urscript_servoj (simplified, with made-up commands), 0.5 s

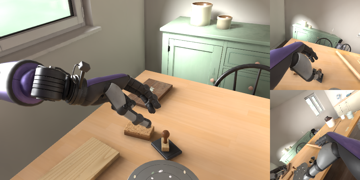R joints 12 25 -12 137 44 -56 75, 646 -95 261, 15 95 -27, 99 -16 -1, 168, tips 26 -18 216, 37 182 218, 7 183 219, -22 184 213, -49 181 180. L joints -5 64 -1 138 13 -67 126, 704 516 159, 68 -41 -61, -52 -86 0, 65, tips 26 -36 217, 42 -127 219, 11 -127 219, -17 -70 116, -37 -69 104. Torso joints 397. Camera 528 -80 632, 18 83 -52, 97 -23 -3
right: servoj([0.2173, 0.4314, -0.2094, 2.3873, 0.7632, -0.9794, 1.3166])
right: rq_move(0)
right: set_thumb([0.026, -0.018, 0.216])
right: set_index([0.037, 0.182, 0.218])
right: set_middle([0.007, 0.183, 0.219])
right: set_ring([-0.022, 0.184, 0.213])
right: set_little([-0.049, 0.181, 0.180])
left: servoj([-0.0823, 1.1144, -0.0205, 2.4007, 0.2192, -1.1727, 2.2051])
left: rq_move(157)
left: set_thumb([0.026, -0.036, 0.217])
left: set_index([0.042, -0.127, 0.219])
left: set_middle([0.011, -0.127, 0.219])
left: set_ring([-0.017, -0.070, 0.116])
left: set_little([-0.037, -0.069, 0.104])
set_torso([0.397])

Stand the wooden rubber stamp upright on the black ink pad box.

right: servoj([0.2198, 0.4309, -0.2094, 2.3894, 0.7596, -0.9850, 1.3204])
left: servoj([-0.1171, 1.1602, 0.0672, 2.4360, 0.2929, -1.1966, 2.2015])
left: set_index([0.041, -0.127, 0.219])
left: set_little([-0.037, -0.068, 0.103])
